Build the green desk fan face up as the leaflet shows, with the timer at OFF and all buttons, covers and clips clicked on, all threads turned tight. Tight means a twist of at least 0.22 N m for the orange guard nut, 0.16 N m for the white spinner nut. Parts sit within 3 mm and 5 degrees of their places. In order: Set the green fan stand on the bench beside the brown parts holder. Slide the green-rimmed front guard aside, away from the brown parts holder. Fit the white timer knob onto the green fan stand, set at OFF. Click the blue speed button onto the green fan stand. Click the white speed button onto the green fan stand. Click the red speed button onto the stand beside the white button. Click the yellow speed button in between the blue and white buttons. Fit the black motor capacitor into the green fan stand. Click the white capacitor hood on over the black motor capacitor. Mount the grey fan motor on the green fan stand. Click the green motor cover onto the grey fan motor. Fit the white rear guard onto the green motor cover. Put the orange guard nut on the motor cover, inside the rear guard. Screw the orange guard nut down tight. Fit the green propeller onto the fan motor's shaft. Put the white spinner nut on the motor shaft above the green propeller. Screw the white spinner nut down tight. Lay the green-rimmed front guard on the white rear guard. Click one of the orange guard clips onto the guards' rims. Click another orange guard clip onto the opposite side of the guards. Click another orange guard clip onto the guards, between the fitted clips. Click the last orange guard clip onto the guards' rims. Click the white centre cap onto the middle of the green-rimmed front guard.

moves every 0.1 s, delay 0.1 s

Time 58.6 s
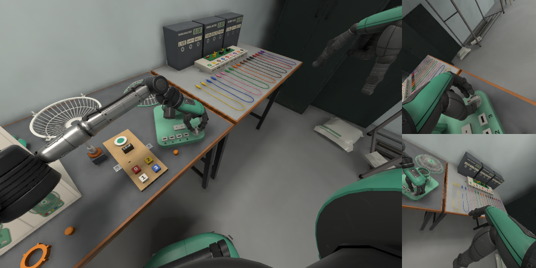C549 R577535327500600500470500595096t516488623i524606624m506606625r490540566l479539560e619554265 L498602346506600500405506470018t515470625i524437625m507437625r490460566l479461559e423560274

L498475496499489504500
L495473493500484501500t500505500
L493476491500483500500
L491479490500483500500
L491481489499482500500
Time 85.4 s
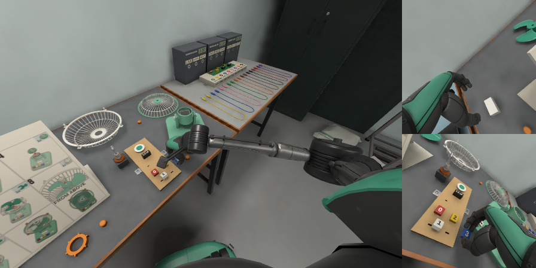C546 R480618330500600500435500576019t515530623i523565625m506564625r490541557l479540552e580573300 L298591233500600500566500425062t515492624i524414626m506415625r490460566l479460559e384529173

R522481539500517500500
R523483539500517500500
R523486540500517500500m500493498r500502499l500501499
R522494537501515499500
R518504531501511499500
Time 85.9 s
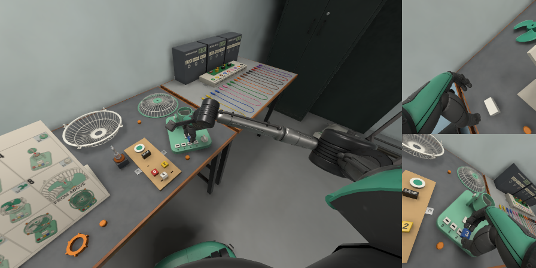C546 R492610351500600500461500592019t515530623i523565625m506564625r490542556l478542551e583568302 L298591233500600500566500425062t515492624i524414626m506415625r490460566l479460559e384529173

R511510518500506500500
R504511507
R500507500
hold
hold
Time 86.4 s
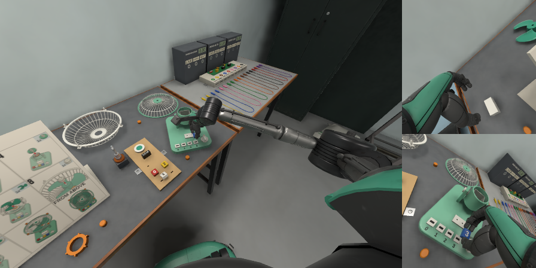C546 R496614358500600500469500595019t515530623i523564625m506564625r490543556l478542551e583568301 L298591233500600500566500425062t515492624i524414626m506415625r490460566l479460559e384529173

hold
R501505497501501499500t500518495i499492498m500491497l501500501
R501509494501501498500t502531487i498485495m499484493r500500501l501499501
R501512495t504539481i498480493m499480490
R500512498t505537482i498481493
R500512500t505535483r500500499
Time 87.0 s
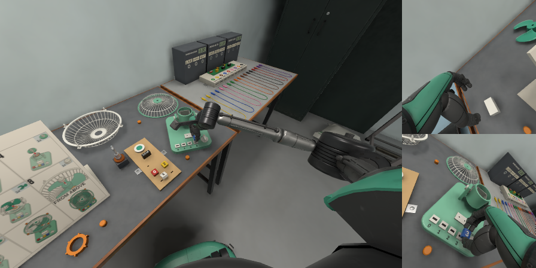C546 R496617356502600501469500595018t514531623i524564625m506564625r490543557l479541551e583569301 L298591233500600500566500425062t515492624i524414626m506415625r490460566l479460559e384529173

R500510500t504531487i497484495m499482492l500501499
R500506500t503526490i498487496m499485494
Rt502520493i498490497m500488495
R501502501t502515496i499493498m500491497
Rt502517495i499492498m500490496
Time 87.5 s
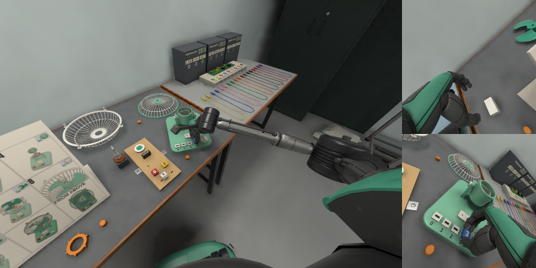C546 R496620356502600501469500595018t514530624i524564625m506564625r490543556l478542551e582571300 L298591233500600500566500425062t515492624i524414626m506415625r490460566l479460559e384529173

Rt504530488i498486495m499484493r500500501l500499501
Rt506541479i497480492m499479489
R502506501
R502509501t506542478i497480492m496478489r500500499e501499500
R502513501t505541479m494479490
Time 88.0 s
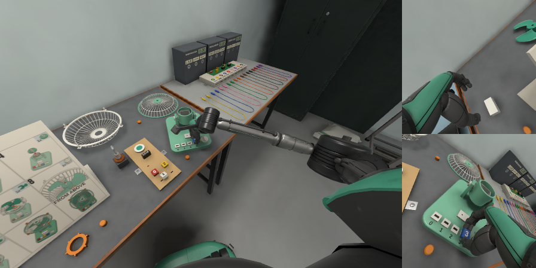C546 R496621357501600501469499595017t515530624i525562625m511563625r490543557l478541551e583570301 L298591233500600500566500425062t515492624i524414626m506415625r490460566l479460559e384529173

R502517501
R502520501t505539481i496481493m494481491l501501499
R503523501t505538482i496483493m494482492
Rt505538483
R504519501t506539482m497482493
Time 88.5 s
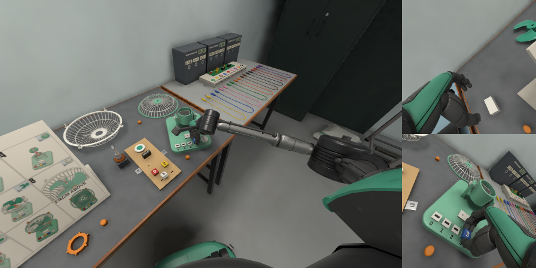C546 R496622358500600503469498595017t514529624i524561624m508561623r490543556l478542551e583571301 L298591233500600501566500425062t515492624i524414626m506415625r490460566l479460559e384530174

R503511500t507542480i497482493m498481492
R502503499t507543479
R501502499m498480491
hold
R501503499t506541480i496482493m496481491
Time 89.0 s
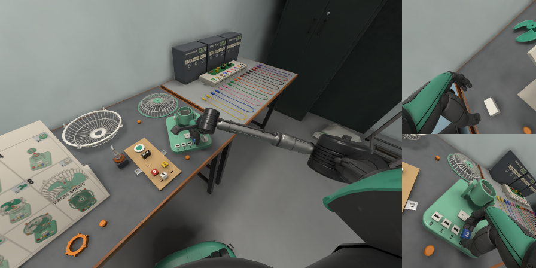C546 R496621356502600501469499595017t514529624i525561624m510561624r490543556l478542551e583570300 L298591233500600500566500425062t515492624i524414626m506415625r490460566l479460559e384529172

Rt505538482i496484494m495483492
Rt504529489i497488496m498487495
Rt503510498i500496499m502494498
R502502500t502499500i501500500m503500500
R502500499t501500500i501500500
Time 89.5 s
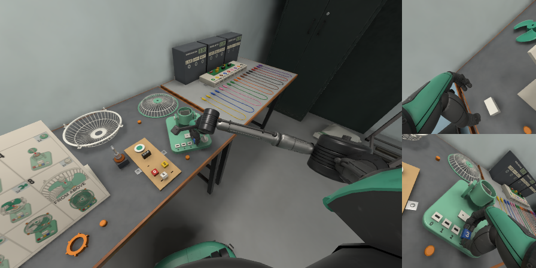C546 R496621356501600502469499595019t514528624i524562625m507562624r490543556l478542551e583571300 L298591233500600500566500425062t515492624i524414626m506415625r490460566l479460559e384529173

R501499499
R501497499t501503500i499501500m498500500r500498510l500497509
R500496499t501505499i499499500m497499500r500498509l500497508
Rr500499505l500499505
hold
